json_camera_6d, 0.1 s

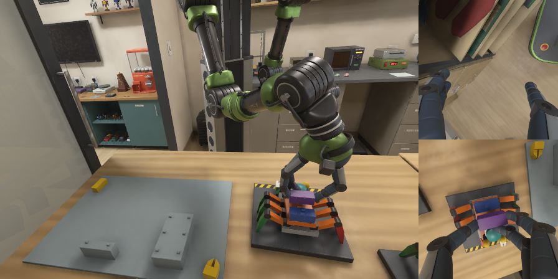R 210 117 446, -9 88 46, -94 -22 24, 32, tips 0 -22 143, 12 37 147, -12 16 144. L 512 24 933, 26 96 11, -37 0 93, 126, tips 0 75 145, 12 -74 147, -12 -74 147. Base. Camera 1312, -8 -87 -48
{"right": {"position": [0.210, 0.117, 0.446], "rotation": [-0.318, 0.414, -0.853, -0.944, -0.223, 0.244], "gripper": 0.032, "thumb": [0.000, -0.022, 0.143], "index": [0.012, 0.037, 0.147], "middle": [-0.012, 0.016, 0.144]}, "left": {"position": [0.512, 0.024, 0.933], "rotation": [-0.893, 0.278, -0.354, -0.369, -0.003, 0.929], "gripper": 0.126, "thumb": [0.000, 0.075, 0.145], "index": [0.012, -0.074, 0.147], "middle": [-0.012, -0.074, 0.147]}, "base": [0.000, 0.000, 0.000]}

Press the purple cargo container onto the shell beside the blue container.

{"right": {"position": [0.211, 0.104, 0.439], "rotation": [-0.321, 0.416, -0.850, -0.943, -0.226, 0.245], "gripper": 0.017, "thumb": [0.000, 0.007, 0.129], "index": [0.012, 0.000, 0.136], "middle": [-0.012, 0.000, 0.136]}, "left": {"position": [0.512, 0.025, 0.933], "rotation": [-0.893, 0.277, -0.354, -0.370, -0.004, 0.929], "gripper": 0.126, "thumb": [0.000, 0.075, 0.145], "index": [0.012, -0.074, 0.147], "middle": [-0.012, -0.074, 0.147]}, "base": [0.000, 0.000, 0.000]}
